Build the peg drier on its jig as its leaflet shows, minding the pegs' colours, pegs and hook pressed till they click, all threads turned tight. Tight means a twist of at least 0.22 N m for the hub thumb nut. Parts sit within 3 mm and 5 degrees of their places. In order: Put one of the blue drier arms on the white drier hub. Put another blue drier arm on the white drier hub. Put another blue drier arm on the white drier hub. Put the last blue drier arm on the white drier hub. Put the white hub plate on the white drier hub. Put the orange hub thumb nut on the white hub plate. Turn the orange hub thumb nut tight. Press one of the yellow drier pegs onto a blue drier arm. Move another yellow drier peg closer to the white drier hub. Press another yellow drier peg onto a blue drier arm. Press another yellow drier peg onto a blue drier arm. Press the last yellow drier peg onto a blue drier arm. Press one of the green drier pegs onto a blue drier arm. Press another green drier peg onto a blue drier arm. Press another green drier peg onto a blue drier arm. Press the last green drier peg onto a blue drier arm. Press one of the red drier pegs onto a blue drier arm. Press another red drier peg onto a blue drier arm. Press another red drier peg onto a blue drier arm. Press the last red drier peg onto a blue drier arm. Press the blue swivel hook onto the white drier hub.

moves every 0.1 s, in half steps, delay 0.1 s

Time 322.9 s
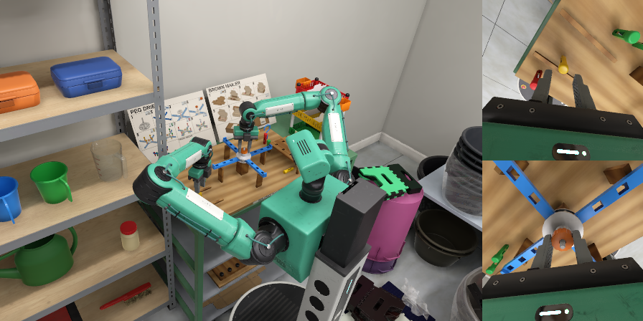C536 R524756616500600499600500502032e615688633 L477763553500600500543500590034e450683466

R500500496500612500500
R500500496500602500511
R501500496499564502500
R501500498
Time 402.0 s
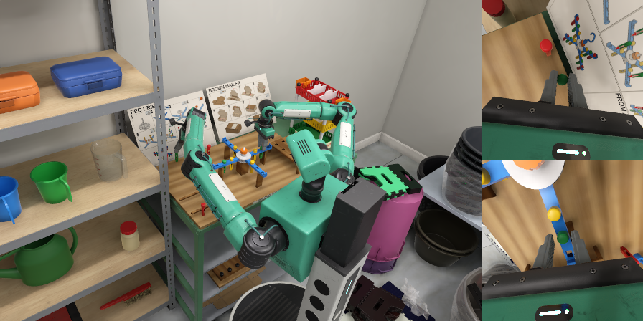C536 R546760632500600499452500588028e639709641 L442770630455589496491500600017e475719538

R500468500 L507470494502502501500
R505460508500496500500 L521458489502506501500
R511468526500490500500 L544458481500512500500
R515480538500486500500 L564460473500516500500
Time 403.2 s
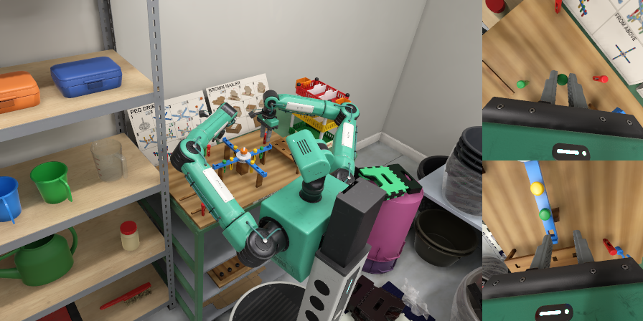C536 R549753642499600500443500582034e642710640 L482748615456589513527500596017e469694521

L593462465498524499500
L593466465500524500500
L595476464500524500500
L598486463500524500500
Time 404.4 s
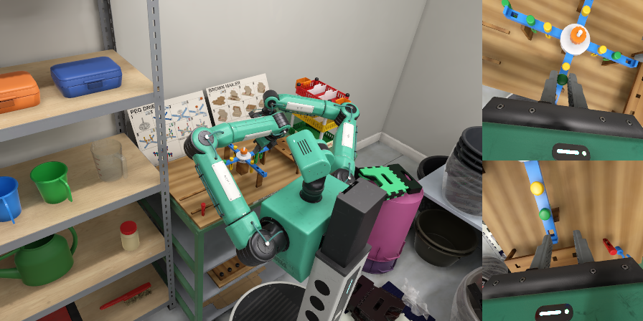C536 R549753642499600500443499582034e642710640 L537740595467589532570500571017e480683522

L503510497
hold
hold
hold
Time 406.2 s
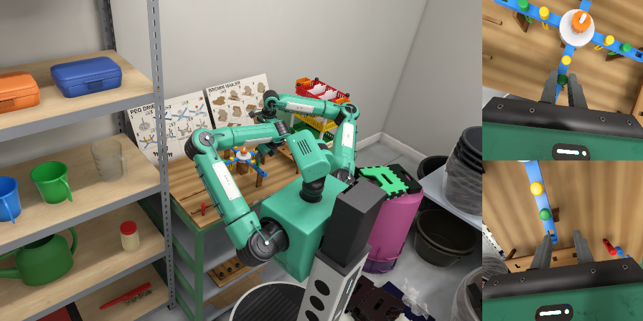C536 R549753642499600500443499582034e642710640 L539749595467589532569500572017e480686525

L499548497
L499542497500500500500
L499536497
L501530498
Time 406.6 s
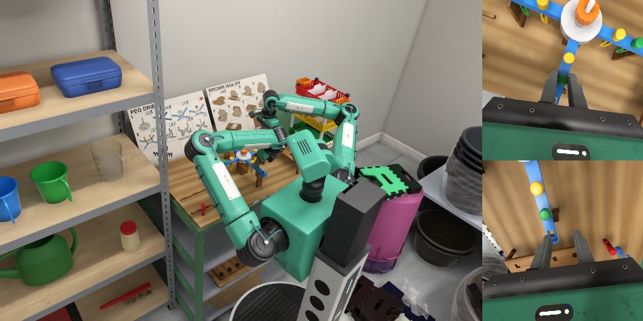C536 R549753642499600500443499582034e642710640 L539758595467589531569500572017e479690528

L500522500
hold
hold
hold
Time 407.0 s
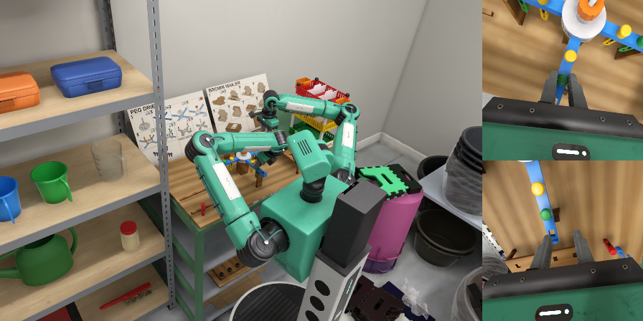C536 R549753642499600500443499582034e642710640 L539760594467589532569500572017e480691529

L498506499
L498500499499500497511
L498498499
hold
L501496496500500500500
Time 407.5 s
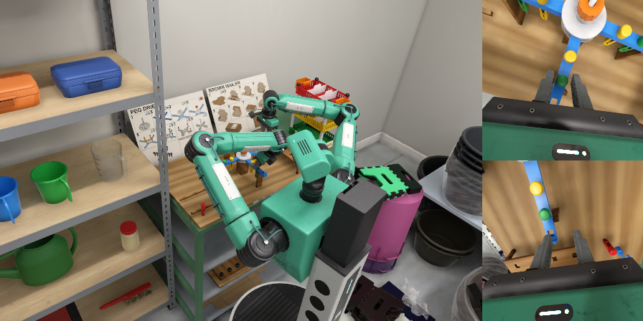C536 R549753642499600500443500582034e642710640 L539761595467589531569500572028e479691529

R498496493 L501492496500500500506
R482494485 L500474496
R461488472e459478501 L496458494501498498500
R439482457e438468500 L487460484502488494500
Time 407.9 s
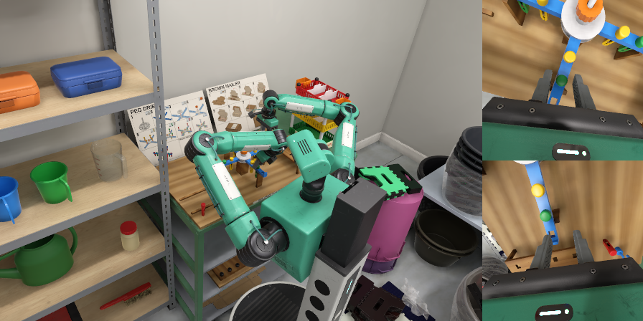C536 R548752641499600500443499582034e641710640 L539758595467589531569500572034e479690528

R425480445e423466498 L477474472504478489500
R416480440500498500500e413468497 L460492454506462479500e456498459
R416480440e410470493 L443504442508448473500
R417484438e410474489 L434512432507440471500
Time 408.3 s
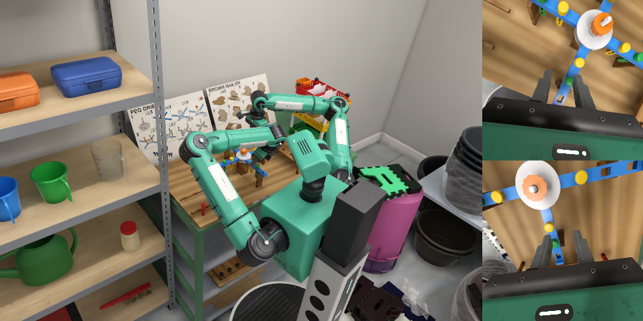C536 R530748629500600500443500582034e620700639 L532753588471592528551490586034e470688518

R416490440e411480485 L435514430505436470500
R416500440e410484483 L435512430504434472500
R416508440 L433512429504432474500
R416512440 L433512429501432475500
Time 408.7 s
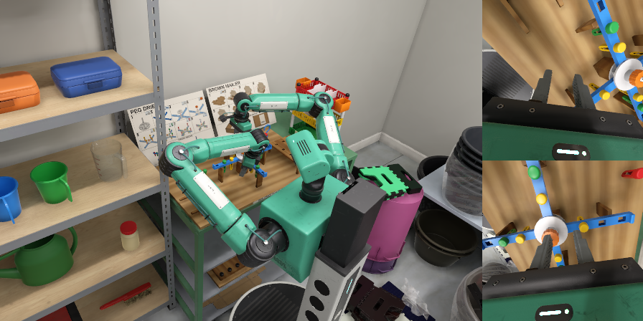C536 R514747618500600500443500582034e606697636 L519756575478595521509480598034e458691506

R418514440 L433512429500432477500
R418516440 L433512429500432477500e452520407
R418514440 L433512429498432478500e458520402
R421514444 L433512429495430481500e466522405
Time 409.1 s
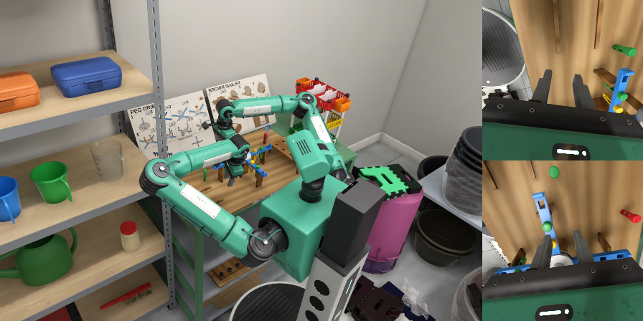C536 R496750606500600500443500582034e586696631 L504759560487598513456482588034e446695486

R430518449 L435512430494430483500e471526408
R450526463 L436510432493432484500e476526407
R470534478 L439510436492436486500e483526412
R488540491 L453508450494448489500e490520432
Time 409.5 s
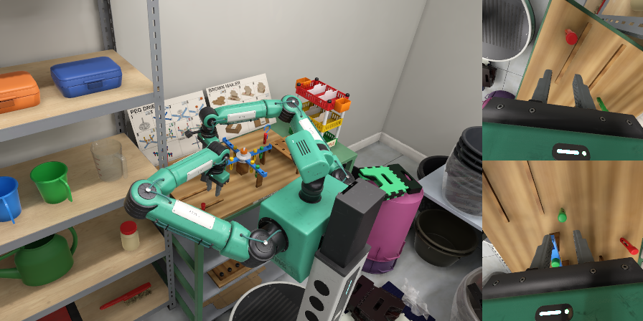C536 R481755595500600501443500582034e570698623 L489761545496600505416494554034e440700465

R499538497 L469504464494464493500
R504524501 L485502483496482499500
R504508501 L497500497498494499500
hold
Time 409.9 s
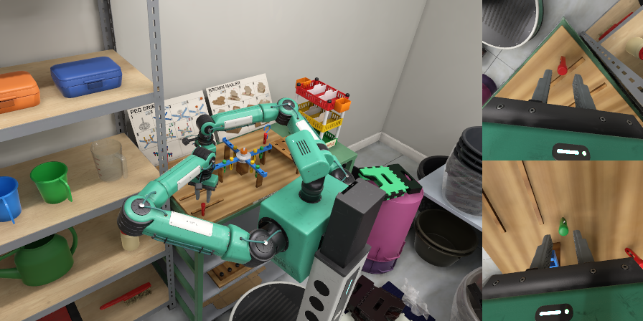C536 R479763594500600501443499582034e568701624 L482763537501600500404501528034e438703454

hold
L503498499
hold
R504498501 L504498501
R506498502
L504498501
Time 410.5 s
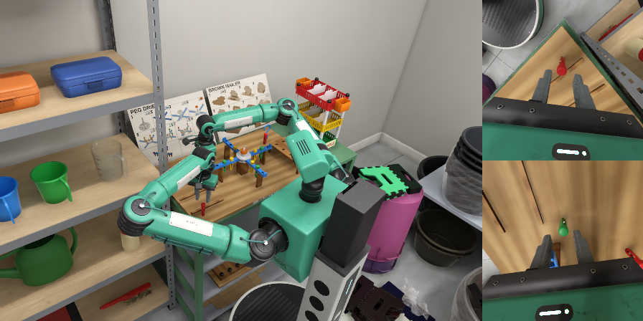C536 R479763594500600501443499582034e568701624 L481763537501600500404501527034e438703454

hold
hold
R502516501498488499500
R502534501498478499500
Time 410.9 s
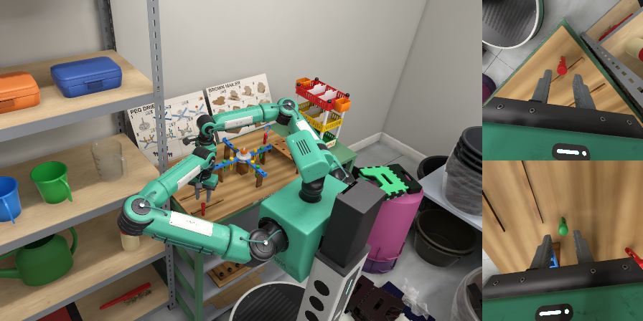C536 R479763594500600500442499581034e568701624 L482763537501600500404501527034e438703454

R504536501500482500500
R504524501
R503514499
R503508499
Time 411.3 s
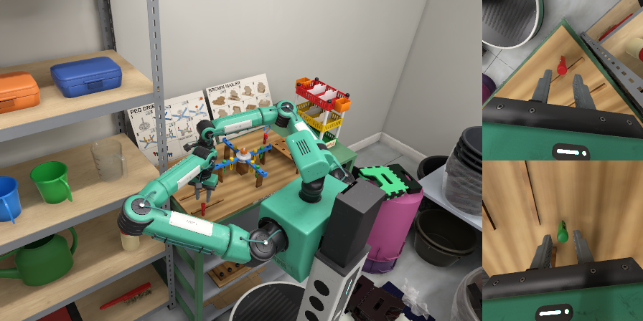C536 R479770594500600500434500575034e567705625 L482763537501600500404501527034e438703454

R503504499
R502502501
hold
hold
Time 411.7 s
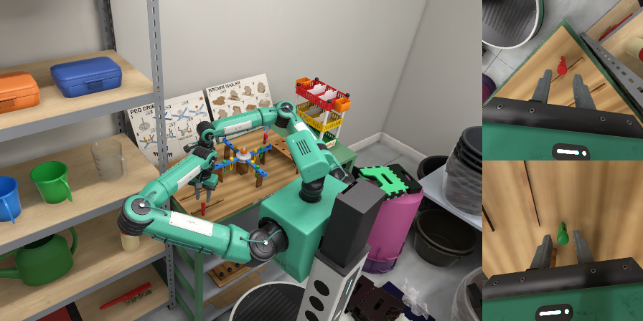C536 R479771594500600500434500575034e567706626 L482763537501600500404501527034e438703454

R503498499500500500466
hold
hold
hold
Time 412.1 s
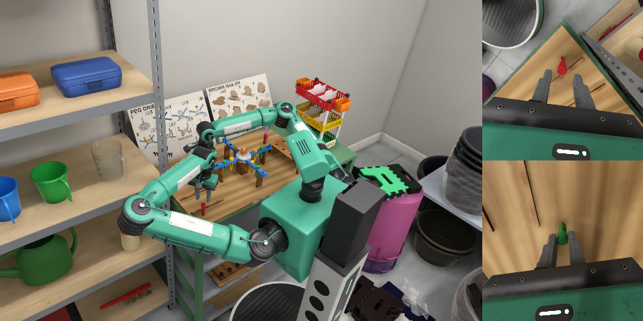C536 R479771594500600500434500575018e567706626 L482763537501600500404501527034e438703454

R504494501
R505478504500498500500
R508462507500496500500e510482497
R517458522500488500500
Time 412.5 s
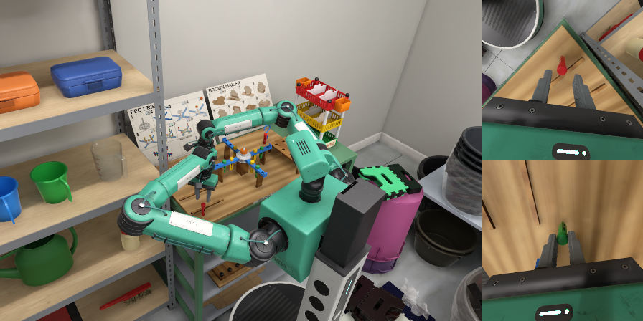C536 R479768595500600500433500574018e567705626 L482763537501600500404501527034e438703454

R529460537500478500500
R534462550500472500500
R540464558500468500500 L504498501
R541464561500466500500
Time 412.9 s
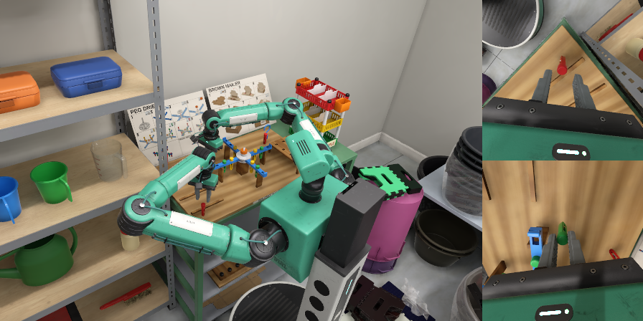C536 R486759605500600500419500559018e577703630 L482763537501600500404501527034e438703454

R543462561500466500500
R543462561501466498500
R541462561501466498500e542496514
R542462559500466500500
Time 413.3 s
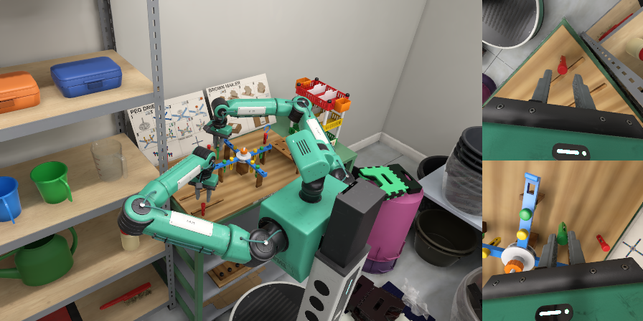C536 R494752617500600500408500539018e584703633 L482763537501600500404501527034e438703454

R542462559502466501500
R541464561502466501500
R540466558501468498500
R536472550501472498500
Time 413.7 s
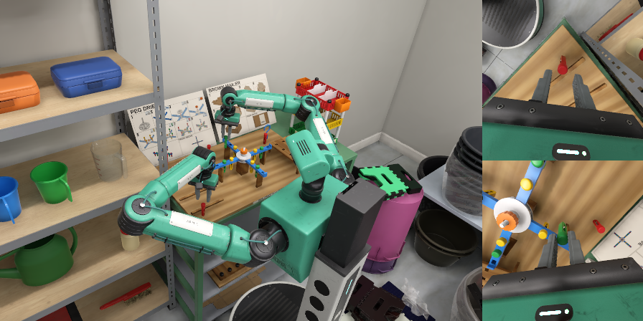C536 R502745630500600500401500514018e594702636 L482763537501600500404501527034e438703454

R529482541500476500500
R520500527500484500500
R510512513500492500500
R505512504
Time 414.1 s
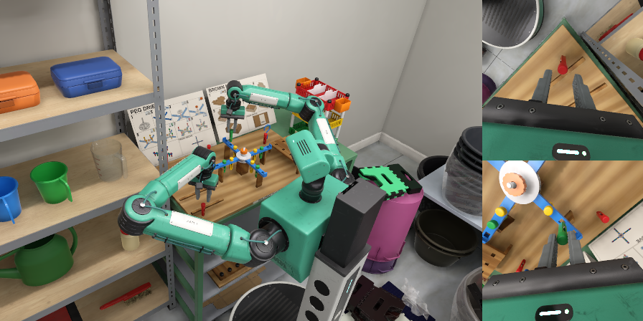C536 R507743638500600499400500499018e599704639 L482763537501600500404501527034e438703454

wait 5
R501498498
hold
R501498498
hold
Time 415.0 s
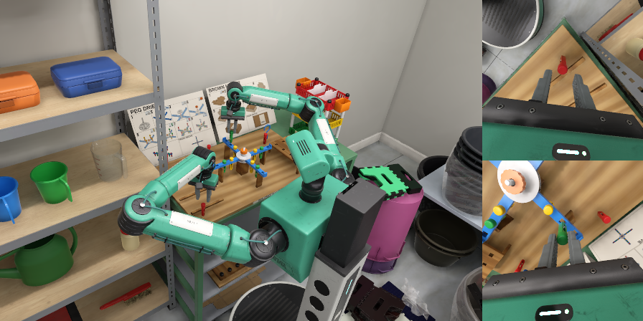C536 R507744638500600499400500499018e600705639 L482763537501600500404501527034e438703454

hold
R503504499502494501500
R503508499502492501500
R503512499500494500500
R502516501
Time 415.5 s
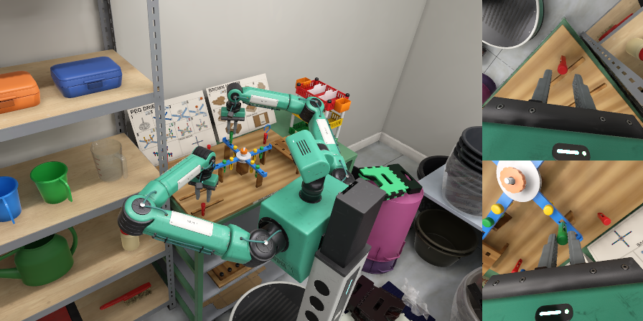C536 R507746638500600500400500495018e600706639 L482763537501600500404501527034e438703454

R500518500e497504501
R501518498
hold
R503502499
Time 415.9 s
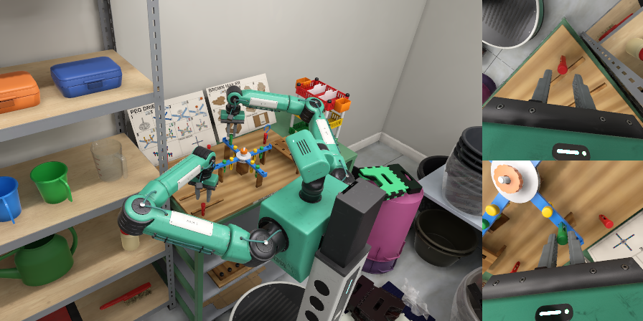C536 R507749638500600500400500494018e600706640 L482763537501600500404501527034e438703454

hold
hold
R501522498
R501544498
R503548499
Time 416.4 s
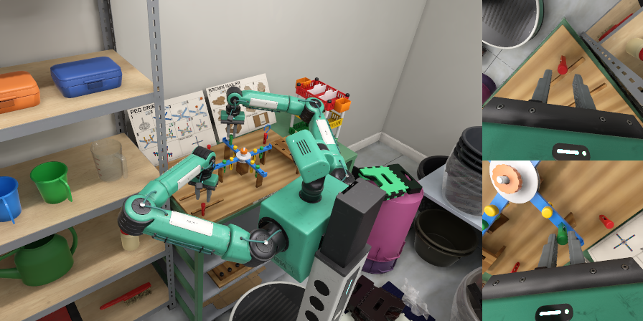C536 R507751638500600500400500494018e600707640 L482763537501600500404501527034e438703454

R502540501
R503534499
R503528499
R503518499
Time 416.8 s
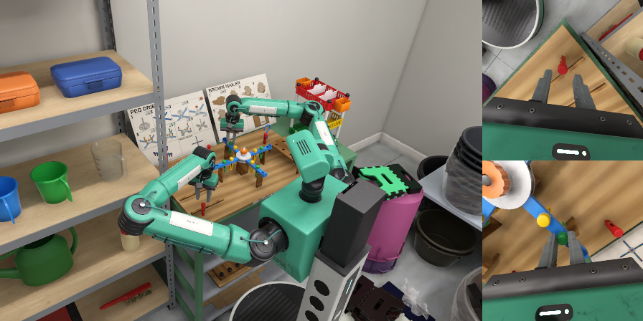C536 R507761638500600500400500494018e601712642 L482763537501600500404501527034e438703454

hold
hold
hold
R502508501 L501516503499500502500
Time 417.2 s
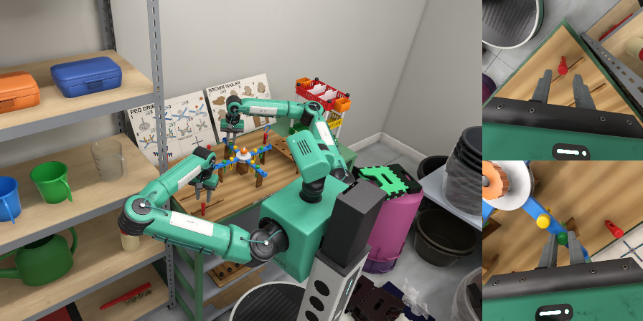C536 R507761638500600500400500494018e601712642 L482763537501600500404501527034e438703454

R503500499 L502534505
R503498499 L502534505
L502522501
L501514498
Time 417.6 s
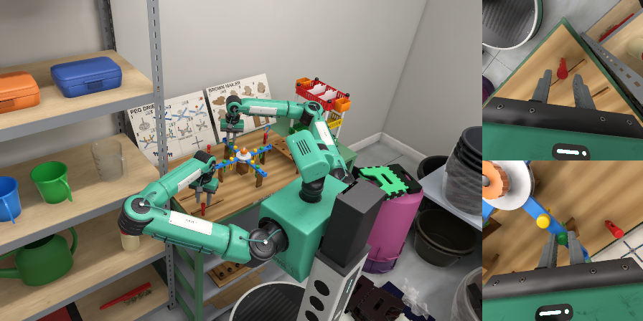C536 R507761638500600500400500494018e601712642 L482770538500600500404500527034e437706456

L501508498
L503504499
R501498498500500500510 L503502499499502502466
hold
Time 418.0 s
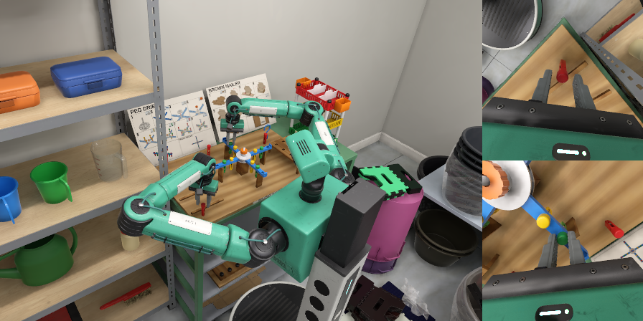C536 R507761638500600500400500494025e601712642 L482771538500600499404500528020e437707457

L503498499500500500500
R503498499
R503496499500500500506 L503496499
R502478501 L506480502502498501500
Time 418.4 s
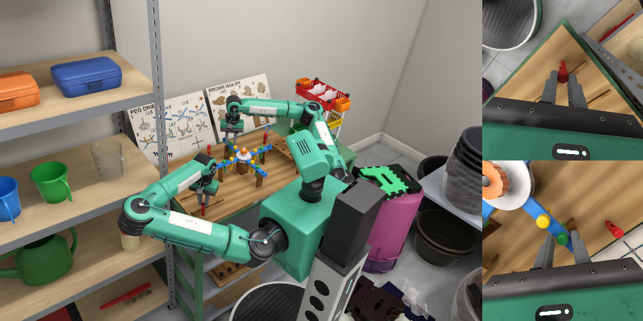C536 R507761638500600500400500494034e601712642 L482771538500600499404500528017e437707457

R500462500500504500500 L512462507502494501500
R494462500500514500500e487478491 L533456521500486500500e515466534
R487472501500526500500 L552462537498476499500e520454559
R479488505500540500500 L567464549500470500500
